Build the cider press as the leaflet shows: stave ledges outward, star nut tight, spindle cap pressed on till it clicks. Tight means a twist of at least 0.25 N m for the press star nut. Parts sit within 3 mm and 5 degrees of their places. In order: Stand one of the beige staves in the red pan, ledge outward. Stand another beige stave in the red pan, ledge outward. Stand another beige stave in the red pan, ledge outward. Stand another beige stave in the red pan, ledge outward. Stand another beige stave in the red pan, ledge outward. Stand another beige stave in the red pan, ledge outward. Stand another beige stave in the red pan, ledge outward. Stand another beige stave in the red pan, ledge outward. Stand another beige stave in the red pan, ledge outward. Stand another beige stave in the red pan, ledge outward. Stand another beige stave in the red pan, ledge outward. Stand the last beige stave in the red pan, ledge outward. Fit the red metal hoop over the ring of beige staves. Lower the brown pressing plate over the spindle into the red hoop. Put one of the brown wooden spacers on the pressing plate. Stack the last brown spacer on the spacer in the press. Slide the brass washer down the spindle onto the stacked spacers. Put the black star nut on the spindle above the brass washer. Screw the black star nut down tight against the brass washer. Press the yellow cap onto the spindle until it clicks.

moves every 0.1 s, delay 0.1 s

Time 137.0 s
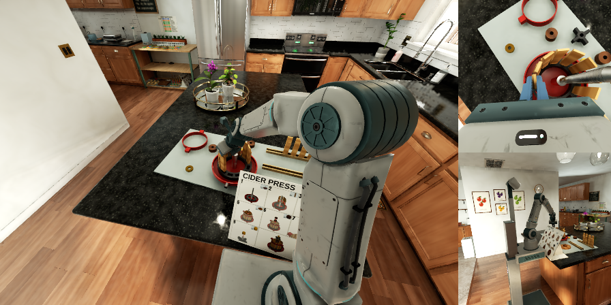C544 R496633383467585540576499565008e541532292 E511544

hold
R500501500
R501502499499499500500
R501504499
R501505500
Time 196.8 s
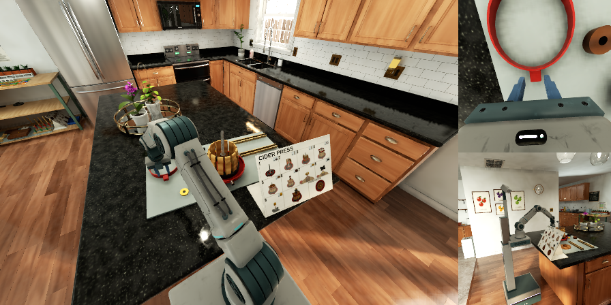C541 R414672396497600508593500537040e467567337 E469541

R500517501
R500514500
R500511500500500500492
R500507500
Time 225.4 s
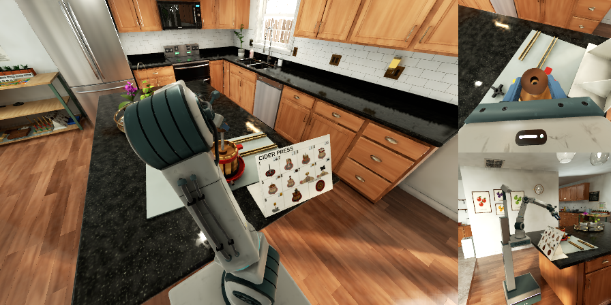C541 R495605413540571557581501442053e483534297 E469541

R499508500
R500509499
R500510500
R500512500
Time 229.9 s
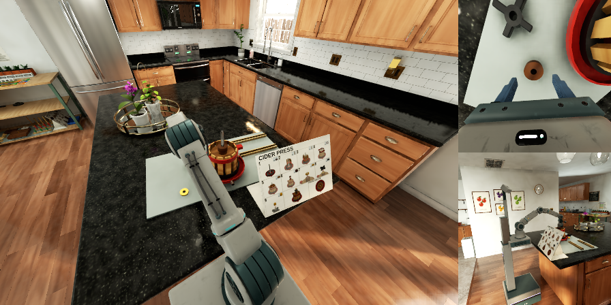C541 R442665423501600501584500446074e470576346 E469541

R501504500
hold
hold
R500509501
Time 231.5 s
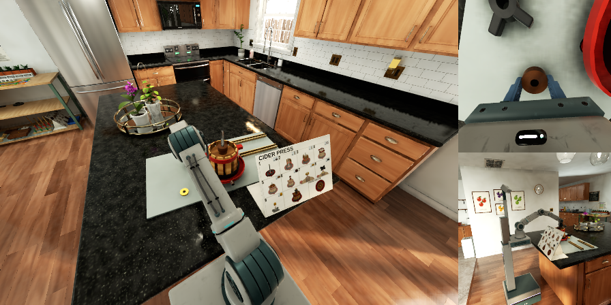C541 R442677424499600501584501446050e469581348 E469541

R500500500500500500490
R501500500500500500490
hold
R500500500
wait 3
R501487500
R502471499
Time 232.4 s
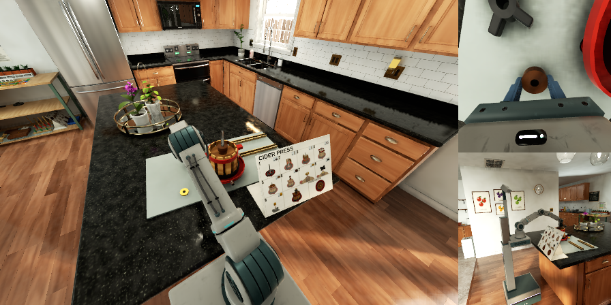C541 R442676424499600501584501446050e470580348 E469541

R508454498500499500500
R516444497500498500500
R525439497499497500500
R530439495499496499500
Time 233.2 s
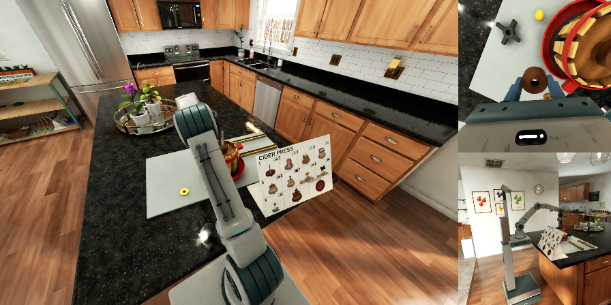C541 R461631420499600501589501454050e485554336 E469541

R542448491500495499500
R544450490500495499500
R545455489500496500500
R545462489500496500500
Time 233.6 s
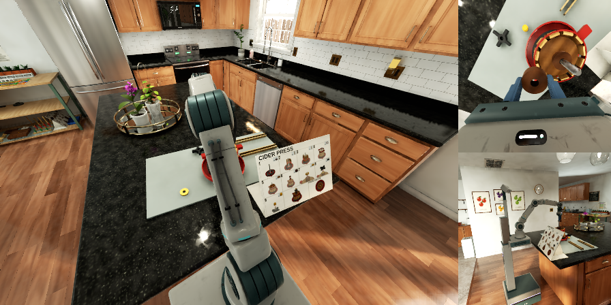C541 R479609416500600501592501461050e496544328 E469541

R537477491499497500500
R527492493499498499500
R515507496
R508514498500499500500
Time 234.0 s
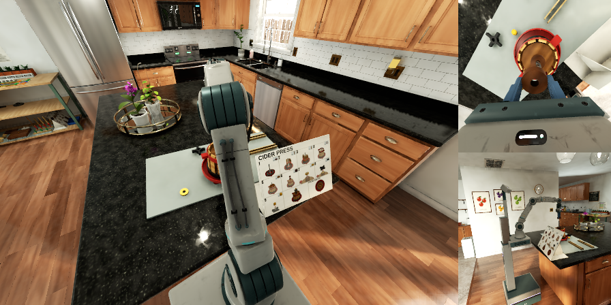C541 R494601412500600501593500464050e501540324 E469541

R504511499
hold
hold
hold
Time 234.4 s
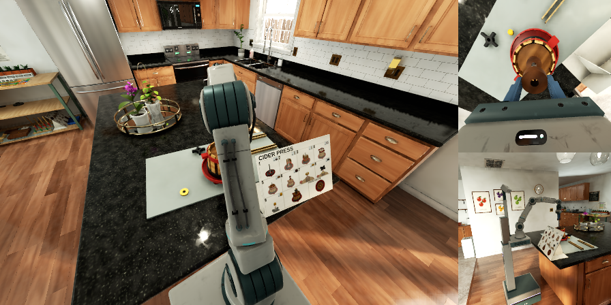C541 R495605412500600501594501465050e501540324 E469541

R499503500
R498506500501500500500
R498509500
R499510500
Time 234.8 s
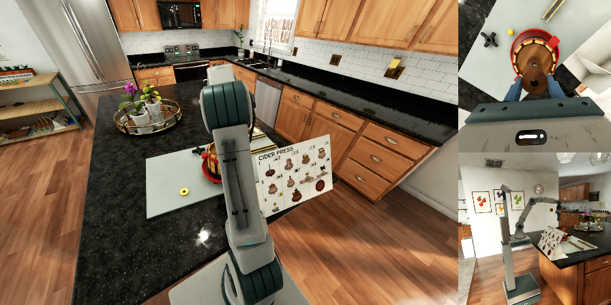C541 R495606412500600502594501465050e501540324 E469541

R500511500
R500512500
R500519499
R500526499
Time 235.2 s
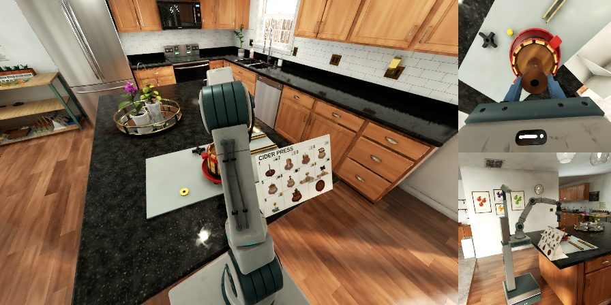C541 R495612412500600502594501465050e501540324 E469541

R499532499
R499533499
R500527499
R500520499
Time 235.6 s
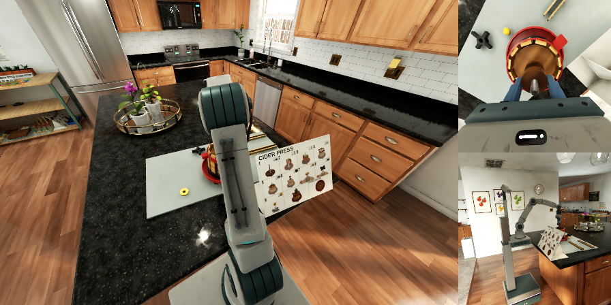C541 R495625412500600502594501465050e500542327 E469541

R500513499
R499507499
R499503499
hold
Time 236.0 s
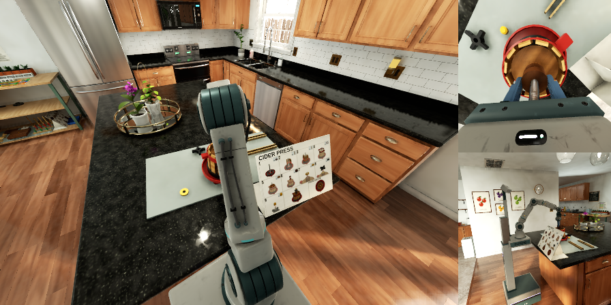C541 R495630412500600502594501465050e499543328 E469541

hold
R500501499500500500517
hold
hold
hold
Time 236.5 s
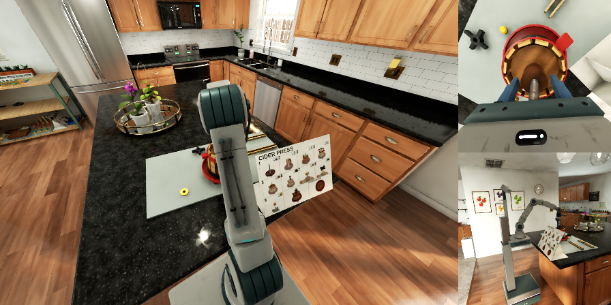C541 R495630412500600502594501465067e499543328 E469541

R500498501
R500491500
R499485498
R496485491500498500500
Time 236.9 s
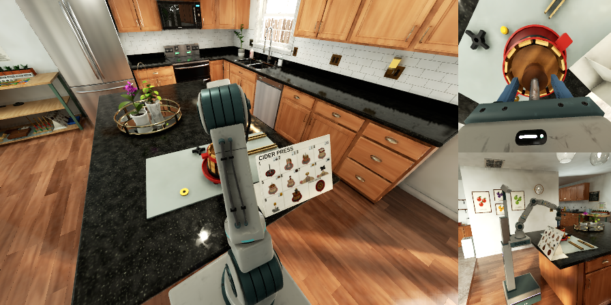C541 R495627411500600502594501465067e500542327 E469541

R492489484500497500497
R485495474500495500507
R477502467500492500500
R467512464499490500500
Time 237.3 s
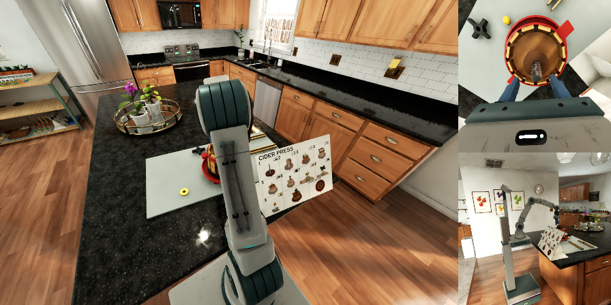C541 R488625401500600502596501472064e500537318 E469541

R460521466499489500500
R457529469499489500500
R457533472500489500500
R458536473500489500500
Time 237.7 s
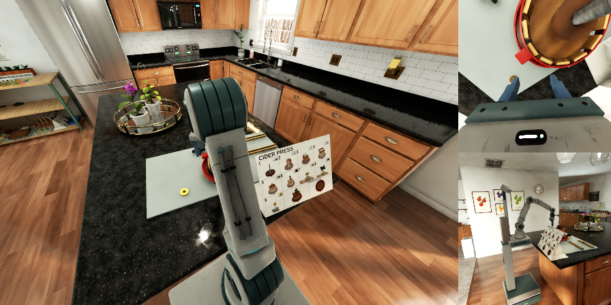C541 R470636388499600501599501488064e495536314 E469541

R460539475500489500500
R461542477499489500500
R463543478499490500500
R467546481500492500500
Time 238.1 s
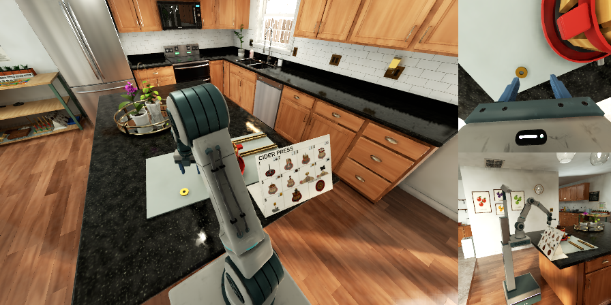C541 R451656377500600500600500506064e486541317 E469541

R472546484500493501500
R482539489500495501500
R491529494500497500500
R496516498
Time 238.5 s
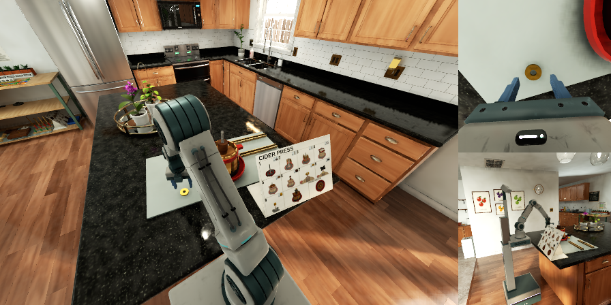C541 R445671373500600500599500512064e477548322 E469541

hold
hold
R501499500
hold
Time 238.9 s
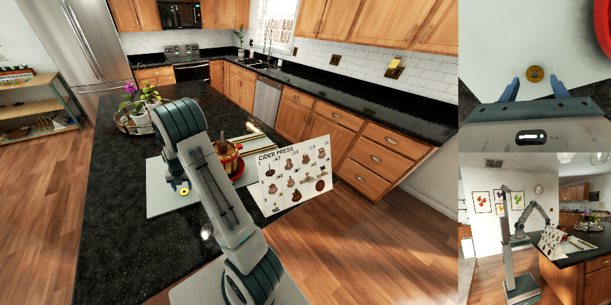C541 R444672373500600500599500512064e476549323 E469541

hold
R500506501
R501512502501500501500
R501514501
R500512500
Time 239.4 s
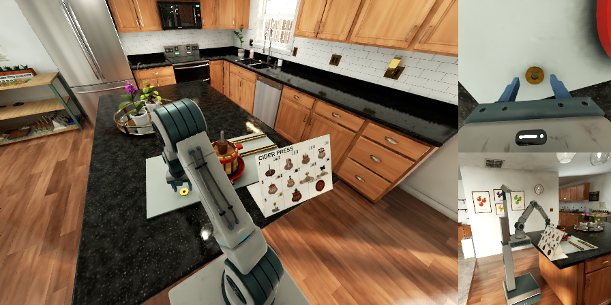C541 R445676373499600501599501512064e476550325 E469541

R500509500
R500507500
R500504500
hold
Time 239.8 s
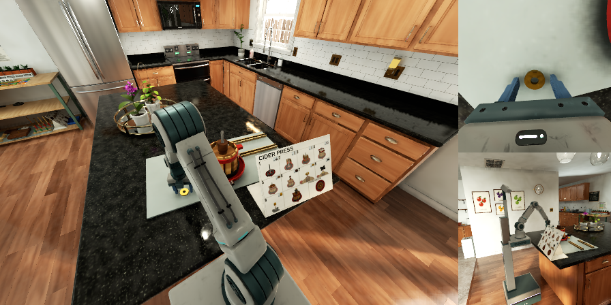C541 R445679373499600501599501512064e474552326 E469541

R500501500
R500501500500500500460
R500500500500500500460
R500500500500500500460
R500500500500500500460
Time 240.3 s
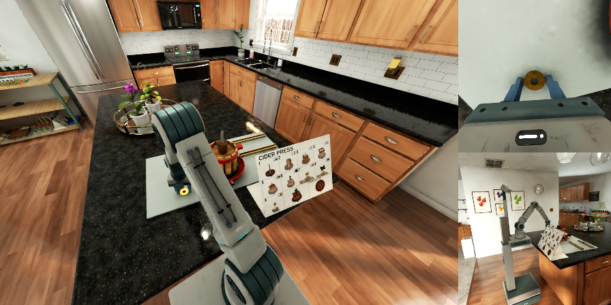C541 R444680373499600501599501512042e474552327 E469541

R500500500500500500490
R500500500500500500490
R500500500500500500490
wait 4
R501488500
R502474501
R507459506
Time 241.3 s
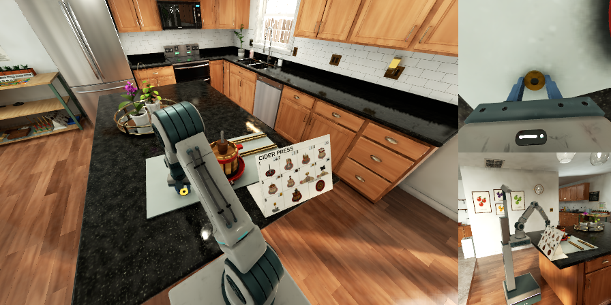C541 R445676373499600501599501512042e476550324 E469541

R513449511500499500500
R520445517
R525446520500498500500
R528448523
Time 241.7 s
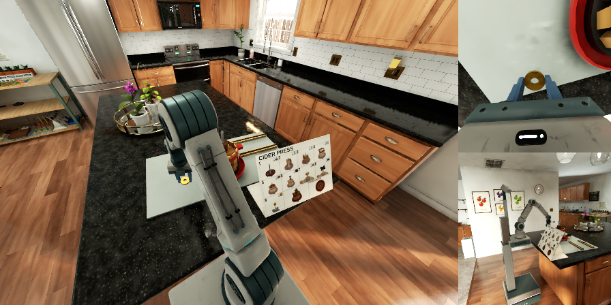C541 R451655379499600502599501513042e487541318 E469541

R529450524499499499500
R531451525499499499500
R532452525
R533452525
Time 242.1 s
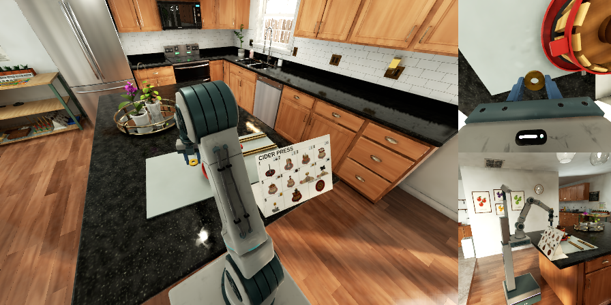C541 R466631390499600501599500516042e496537315 E469541

R534454526
R535456527
R536458528
R537463528
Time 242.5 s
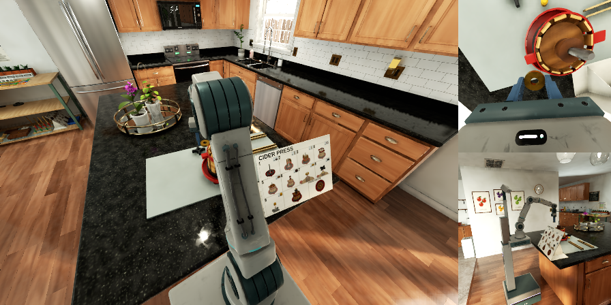C541 R481611401500600501599500516042e501536317 E469541

R536471526500499500500
R528484521
R520496516
R512508509
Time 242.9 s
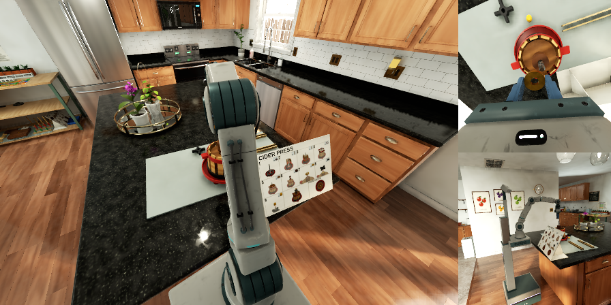C541 R492603410499600500599500517042e504539323 E469541

R506515505
R502511502
R501504500
hold
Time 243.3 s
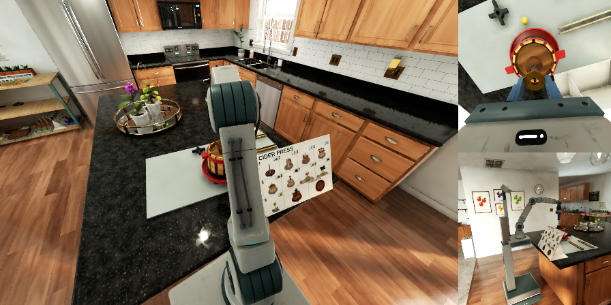C541 R495607412500600501599500517042e504540325 E469541

hold
R499503500501500500500
R498507500
R499509500501500500500
